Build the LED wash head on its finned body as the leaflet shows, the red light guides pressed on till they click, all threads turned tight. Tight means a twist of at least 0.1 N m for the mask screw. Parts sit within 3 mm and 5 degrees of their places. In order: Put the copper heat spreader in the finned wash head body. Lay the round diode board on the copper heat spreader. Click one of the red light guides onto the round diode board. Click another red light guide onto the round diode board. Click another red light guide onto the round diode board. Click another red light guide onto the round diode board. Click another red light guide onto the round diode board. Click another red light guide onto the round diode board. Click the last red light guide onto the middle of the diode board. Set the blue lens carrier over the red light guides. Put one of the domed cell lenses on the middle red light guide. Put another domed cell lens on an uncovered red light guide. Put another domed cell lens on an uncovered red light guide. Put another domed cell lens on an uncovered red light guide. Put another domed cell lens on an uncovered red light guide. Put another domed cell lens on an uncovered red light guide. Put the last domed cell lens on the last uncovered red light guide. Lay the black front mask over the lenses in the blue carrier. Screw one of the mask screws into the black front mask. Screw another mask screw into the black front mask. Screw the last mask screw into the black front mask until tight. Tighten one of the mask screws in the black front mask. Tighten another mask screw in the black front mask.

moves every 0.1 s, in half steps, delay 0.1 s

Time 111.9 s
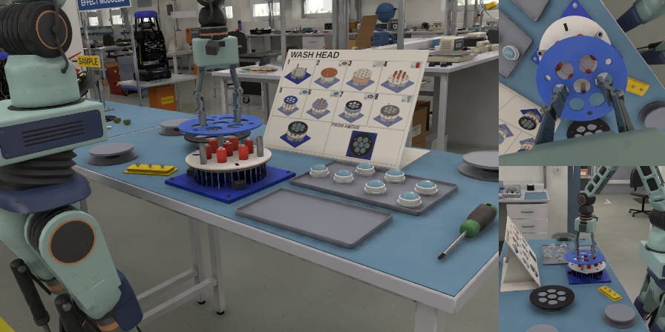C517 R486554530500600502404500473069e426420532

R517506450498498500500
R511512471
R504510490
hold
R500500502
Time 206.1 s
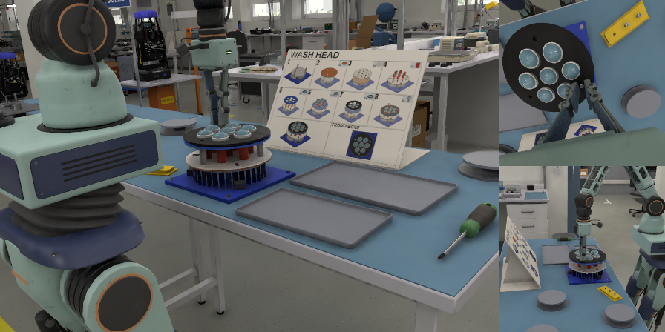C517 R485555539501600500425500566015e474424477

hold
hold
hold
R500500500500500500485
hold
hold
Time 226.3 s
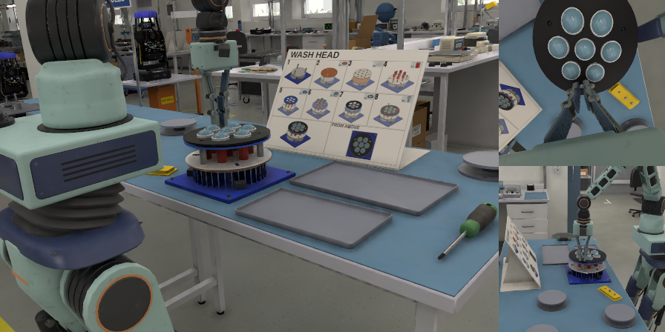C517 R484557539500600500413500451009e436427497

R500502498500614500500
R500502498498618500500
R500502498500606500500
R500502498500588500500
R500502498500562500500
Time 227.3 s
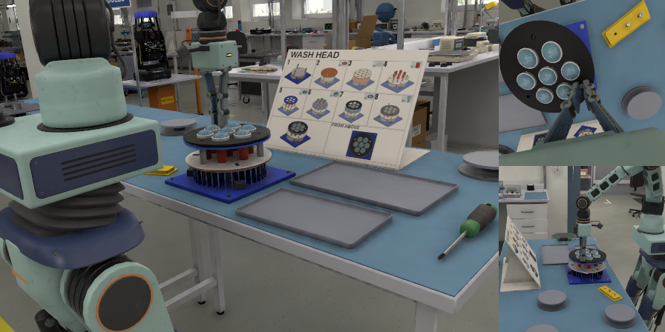C517 R484557539500600500425499566009e423434504

R500502498500498500506
hold
hold
R496490501500496500509
R492466501500488500500
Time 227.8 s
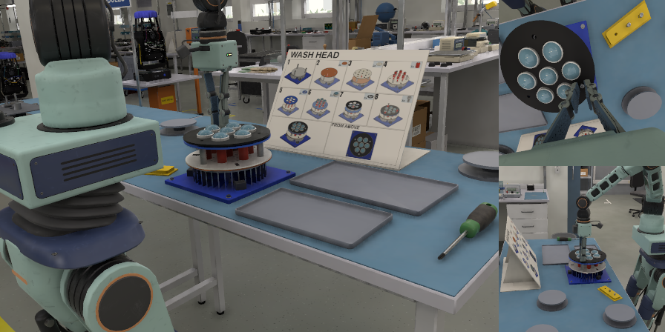C517 R484557539500600500425499566015e423434504

R481452503500470500500
R467460504500450500500
R460478507500436500500
R456492507498432500500
R456498508498430500500
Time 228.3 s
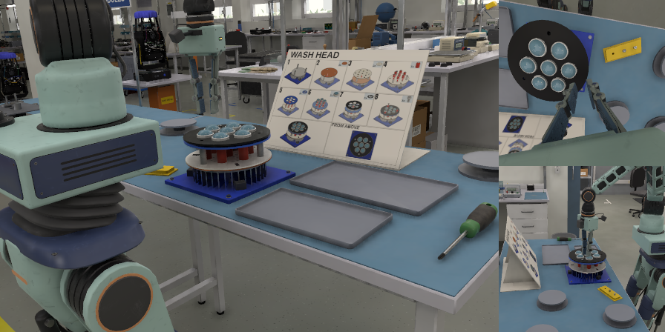C517 R476548540500600501404500529024e422427495

R454500508500430502500
R454500506500430502500
R456500507500428500500
R454500506500428500500
R454500506500430502500
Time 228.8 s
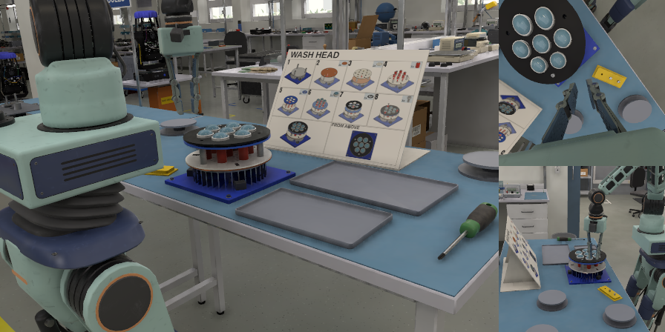C517 R464548542500600500407500462024e422422488

R456500508500430502500
R454500508500430500500
R454512506502432500500
R454532506502430502500
R456558507500428502500
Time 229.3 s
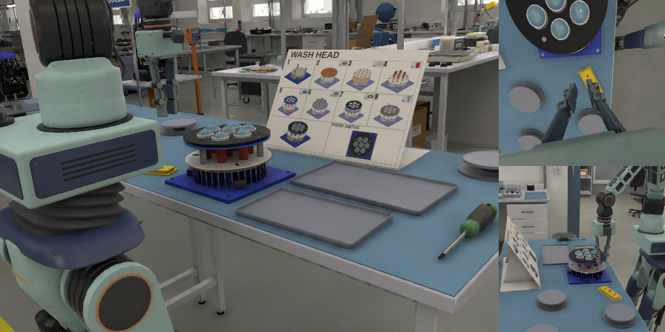C517 R451549544500600501452500412024e424420484

R456584507500430500500
R454598506500432500500
R456598507500432500500
R464580506502444500500
R477550502502466502500
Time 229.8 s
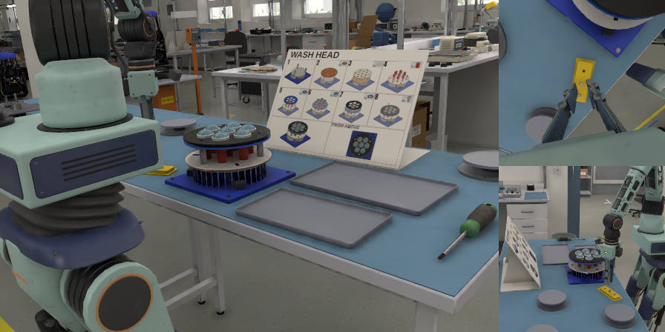C517 R439573546500600499515499401024e423429498

R490524500502482502500
hold
R500502500
hold
hold
hold
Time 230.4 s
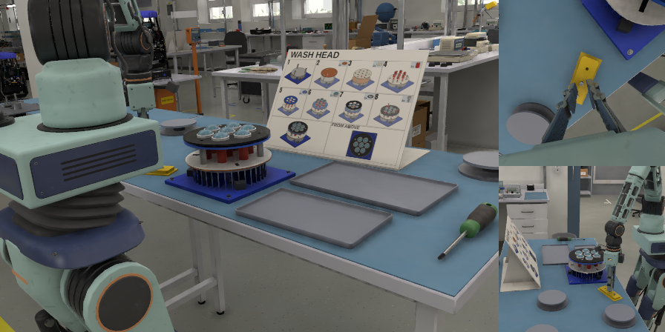C517 R437578546499600500527501404024e425433503

hold
hold
R502512500
R504522501
R504518501498500500500
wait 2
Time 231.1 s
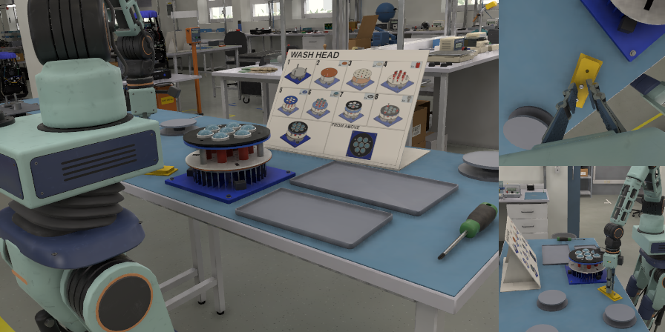C517 R437582546499600500527500404024e425435505

hold
R500500502500500500476
hold
R500500500
hold
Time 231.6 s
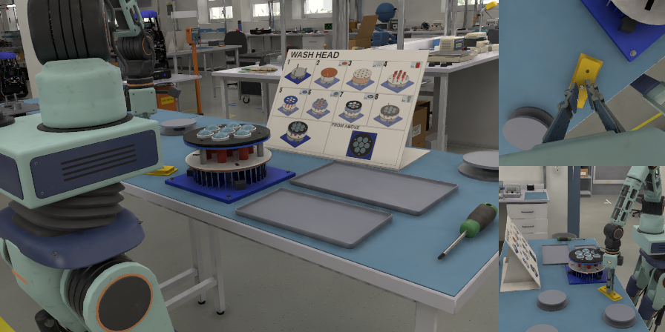C517 R437582546499600499527500404014e425435505

hold
hold
hold
hold
R500496500
R500492500
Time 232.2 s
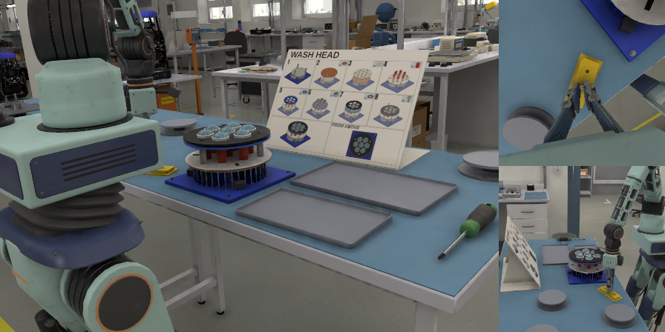C517 R437582546499600500527500404009e425435505

R500488500
R500484500500498500500
R507478497500490500500
R516466493500480500500
R533436485500458500500e521458451
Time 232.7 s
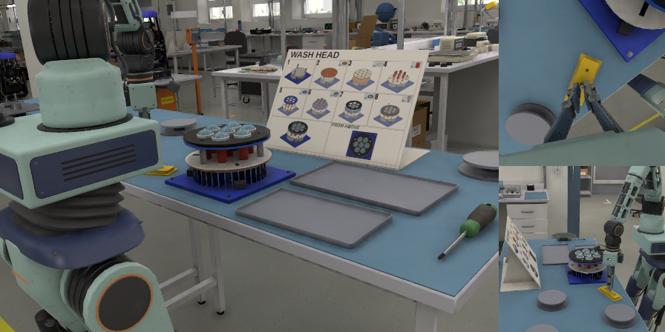C517 R438578546500600500530500405009e425432503

R546408480500438500500
R553394477500430500500
R557396477498426500500
R557418477498426500500
R555444477498426500500
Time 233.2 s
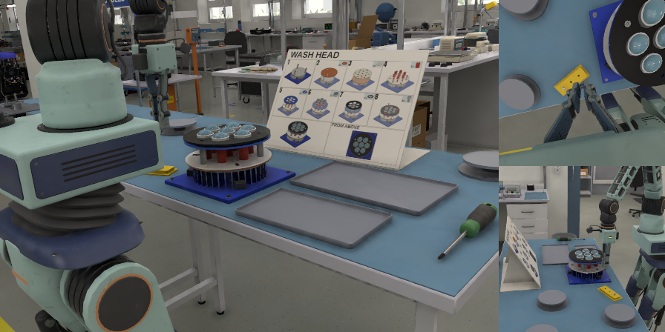C517 R450553541500600501576501436009e435419483

R557472477498424500500
R555492477498424500500
R555500477500424500500
R555502477500426498500
R555502475500424498500
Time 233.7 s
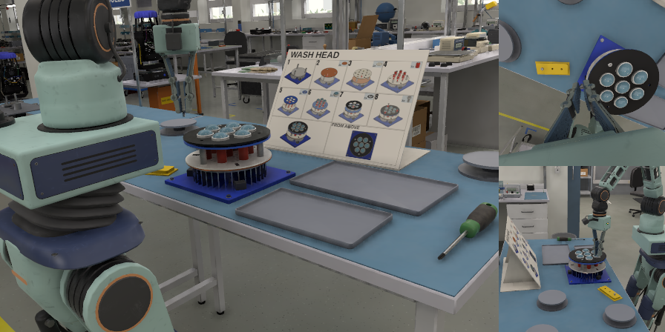C517 R465546534499600500600501501009e443415475

R555500477500424500500
R555500477500426500500
R555500477500426500500
R555500477500426498500
R555500477500426498500
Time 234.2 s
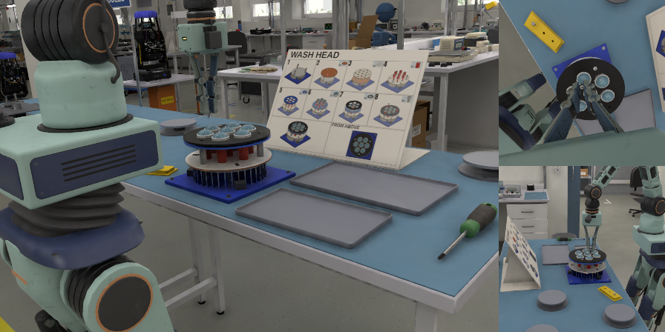C517 R481546528500600500574500567009e451415472

R555500477500424500500e521502498
R555500475498424500500
R555500477498426498500
R555500477500424498500
R553500477500426500500
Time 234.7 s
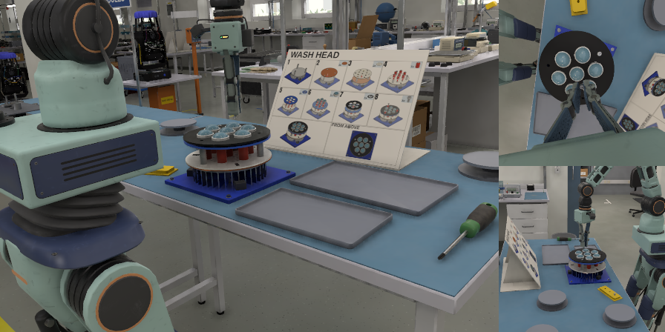C517 R496546521500600500512500599009e457416471

R550506478500430500500
R537528484500450500500
R522546490500468500500
R511534496
R502510500500496500500
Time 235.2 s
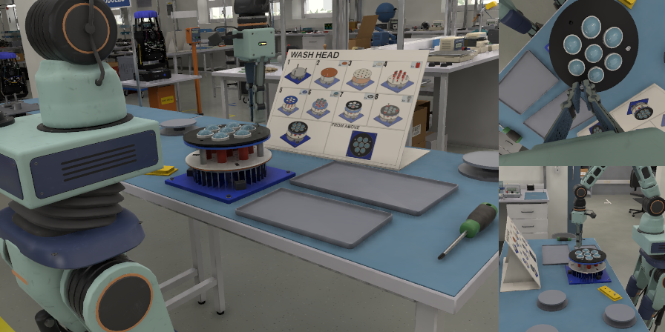C517 R508552516500600500460500591009e467419471

hold
hold
hold
hold
hold
R500502500500482500500
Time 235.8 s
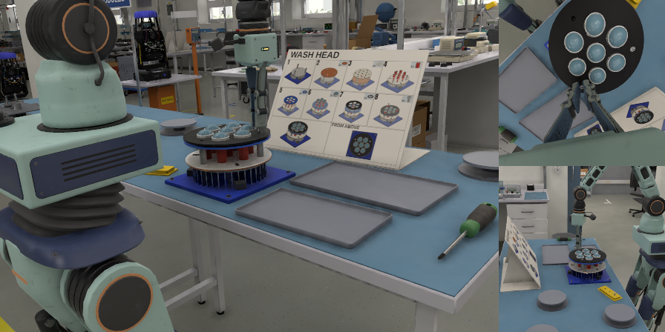C517 R508553516500600500458500591009e467419472

R500502498500468500500
R500504498500476500500
R500508500502488500500
R498512500
R498512500
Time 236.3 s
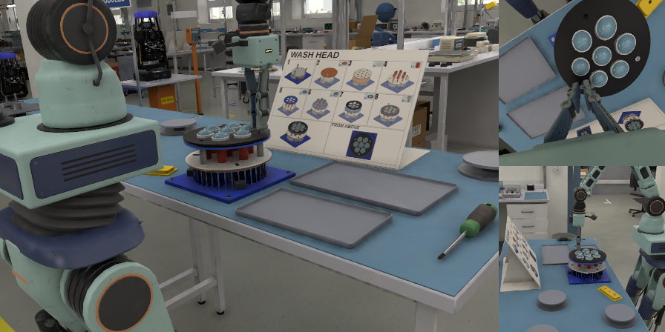C517 R508554516500600500443500582009e469420471

R500512502e510506500
R500508502e510504500
R500504502e507502497
Re507502497
hold
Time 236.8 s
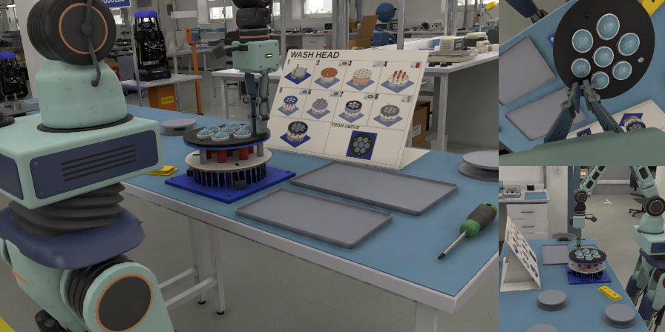C517 R508556516500600500443500582009e471421471

hold
R500502502500526500500
R500502500500556500500
R500502500500578500500
R500502500500592500500
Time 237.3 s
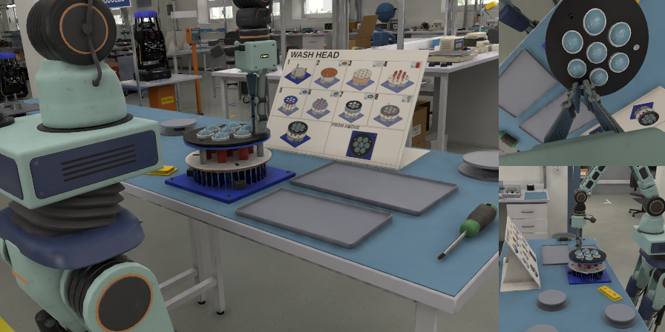C517 R508556516500600500468500595009e470421472

R500502502500586500500
R500502502500566500500
R500498500500538500500
R500494500500514500500
hold
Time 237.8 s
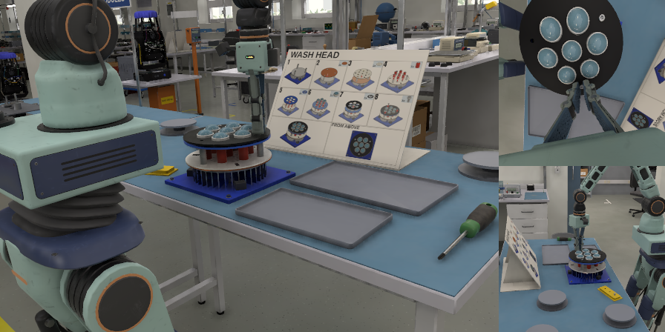C517 R508556516500600500525500597009e467420475

hold
hold
R500496500500532500500
R500500500500566498500
R500500500500590498500
R500500500500606500500
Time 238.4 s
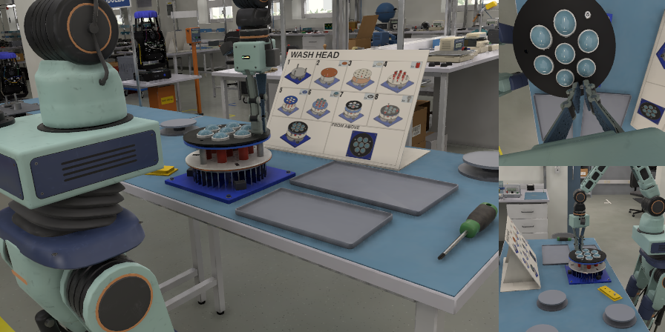C517 R508556516500600500549499587009e466420476

R500500500500612500500
R500500500500614500500e477504526
R500500500500616500500
R500500500500618500500
R500500500500616500500
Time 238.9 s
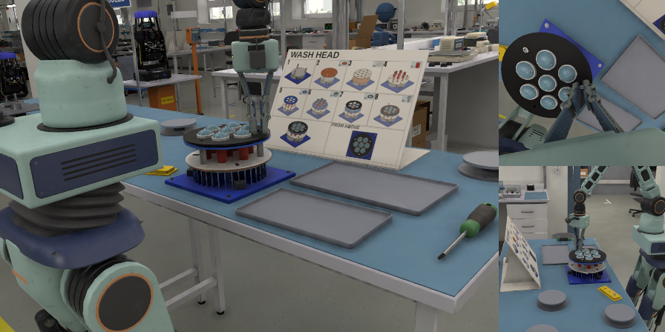C517 R508556516500600500600500500009e460421482

R500500500500616500500
R500502500500616500500
R500502500500614500500
R500502500500616500500e472512530
R500502500500618500500
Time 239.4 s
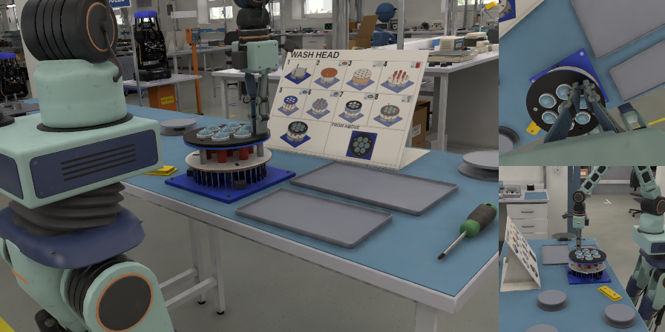C517 R508557516500600500545500411009e455423488

R500502500500616500500
R500502500500616500500
R500502500500616500500e468520533
R500502500500616500500
R498502500500614500500
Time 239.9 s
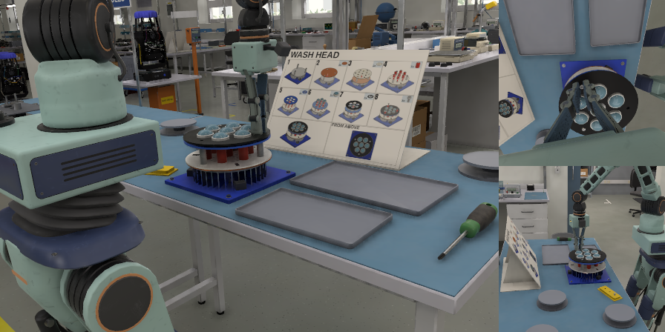C517 R508557516500600501439500421009e447427496

R498502500500618500500
R500502500498618500500
R500502500498616500500e466534541
R500502500500614500500
R500500500500614500500
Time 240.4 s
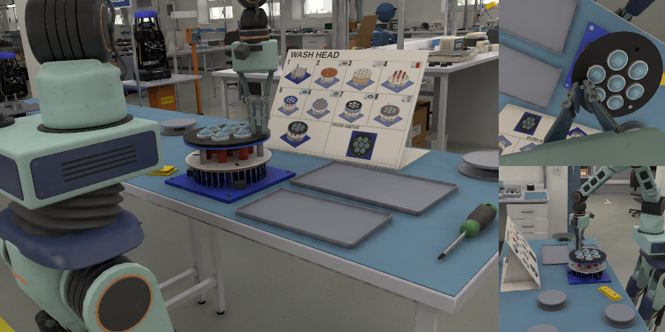C517 R508557516500600500402499518009e438434505

R500500500498598500500
R500500500498576500500e477530526
R500500500500542500500
R500500500500514500500
hold
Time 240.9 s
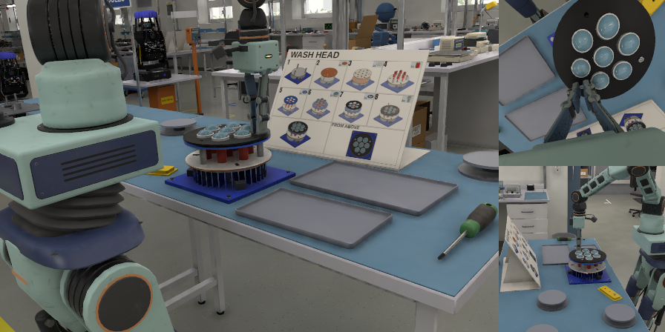C517 R507557516499600500444499583009e433441512

hold
hold
R500500500500500500510
R500500500500500500506
hold
hold
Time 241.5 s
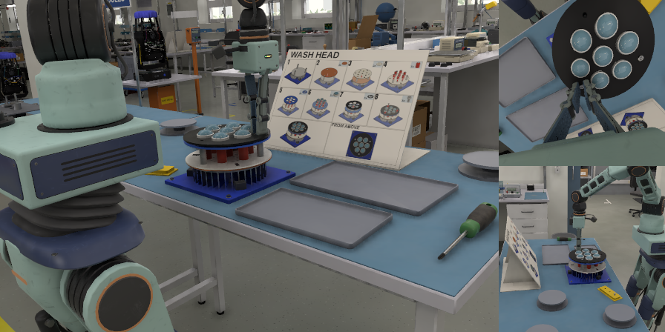C517 R507557516499600500445499583014e433441512

R500498500500498500500
R500492500500494500500
R500490500500476500500
R500492500500450500500
R500498500500426500500
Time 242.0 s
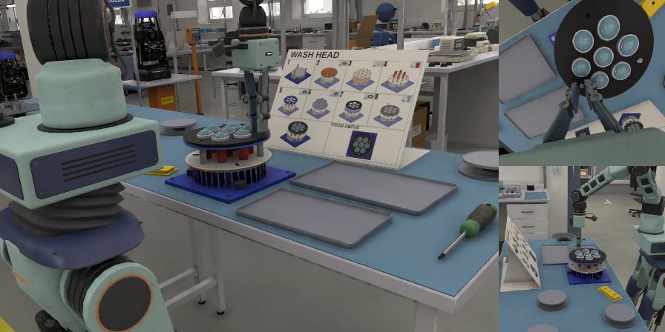C517 R507556516500600500438499578015e433440511

R500500498500402500500
R500500500500390500500e524470470
R500498500500388500500
R500500500500388500500
R500500500500388500500
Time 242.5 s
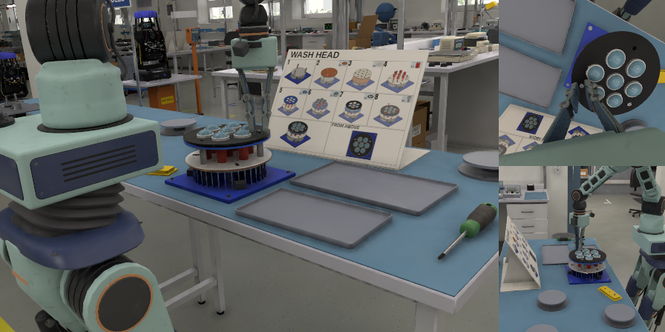C517 R507555516500600500400500499015e439432503

R500500500500388500500
R500498500500386500500
R500498500500386500500e525482472
R500500500500388500500
R500502502500388500500
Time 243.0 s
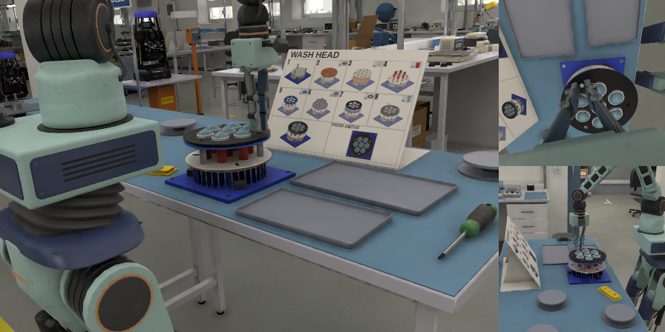C517 R508555516500600500454500411015e447425494

R500500500500386500500
R500498500500388500500
R498500500500388502500
R500500500500388500500e520494481
R502500500500388500500
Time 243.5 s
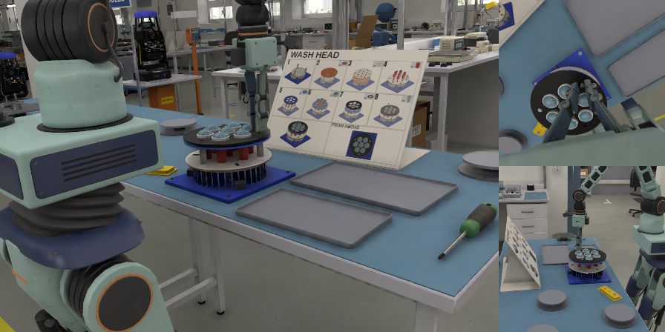C517 R507555516500600500556500417015e455422486

R500500500500388500500
R500500500500388500500
R498500500500388500500
R500500500500386500500
R500500500500386500500
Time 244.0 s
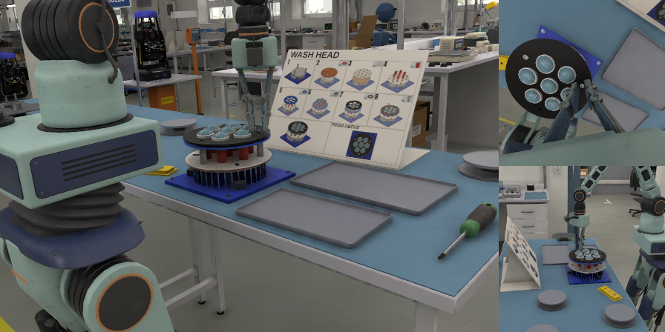C517 R508555516500600500600500510015e460420480

R500498500500388500500e515500484
R500500500500386500500
R500500500500388500500
R500500500500388500500
R500500500500388500500
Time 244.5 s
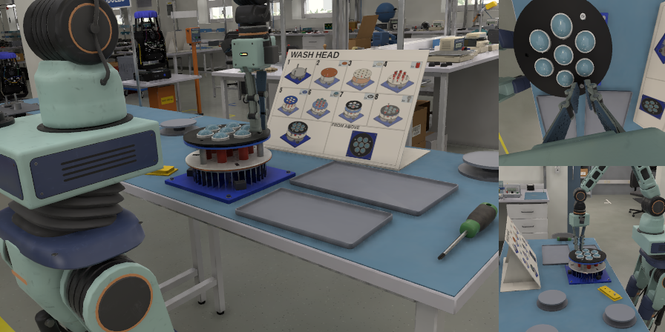C517 R508555516500600500538500593015e465420475

R500500500500396500500
R500500500500414500500
R500502500500438500500e507500495
R500502498500460500500
R500506500500478500500
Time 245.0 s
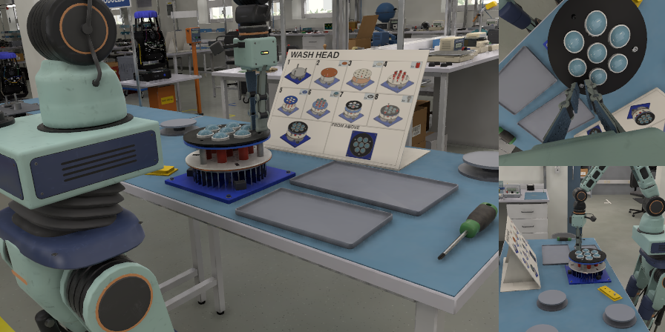C517 R508555516501600500453500588015e469420471

R500508500500492500500
R500508500
hold
hold
hold
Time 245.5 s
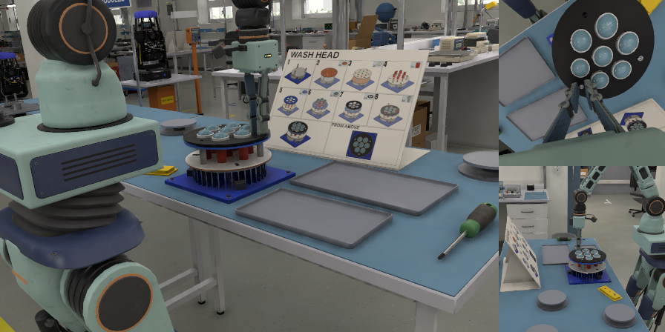C517 R508556516500600500444500583015e471420471

R502500500500500500485
hold
R500500500
hold
hold
hold
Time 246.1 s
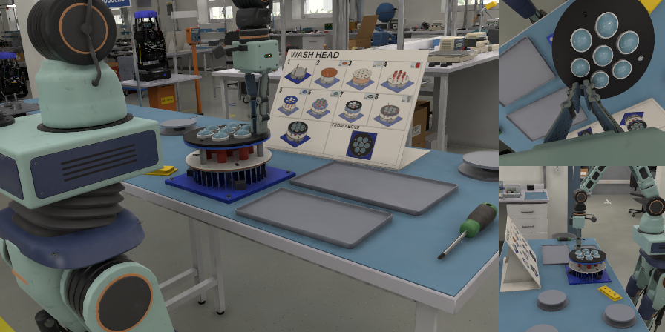C517 R508556516500600500444500583009e471421471

R500500500500518500500
R498500500500546500500
R498500500500574500500
R498500500500598500500
R498500500500610500500
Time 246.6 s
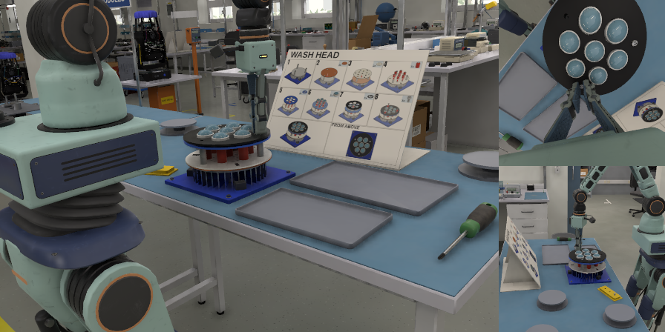C517 R508556516500600500475500597009e469420473

R498500500500616500500
R498500502500614500500e478502522
R498500502500614500500
R498500502500616500500
R498500502500616500500
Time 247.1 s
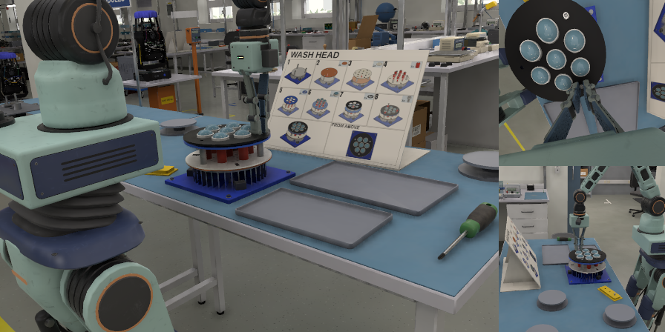C517 R508556516500600500573500568009e464421478

R498500502500616500500
R500500502500616500500e475506526
R500500502500616500500
R500500502500616500500
R500500502500616500500
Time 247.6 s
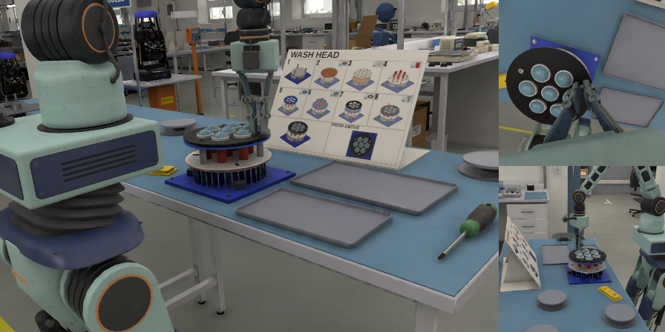C517 R508557516500600500594500465009e458422484

R500500502500614500500
R500500502500616498500e473510528
R500500502500614498500
R500500500500616500500
R500500500500614500500
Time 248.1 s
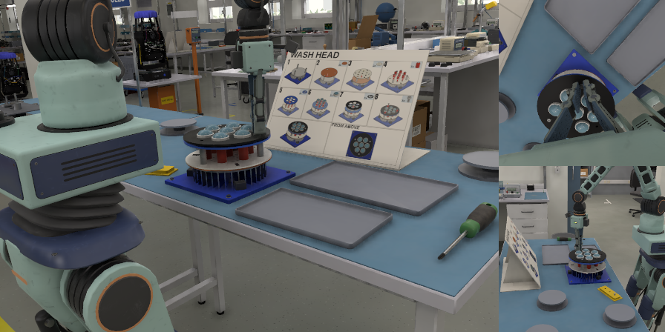C517 R508557516500600500511500401009e451424491

R500500500500614500500e467520535
R500500500500616500500
R500500500498614500500
R500500500498616500500
R500500498500614500500
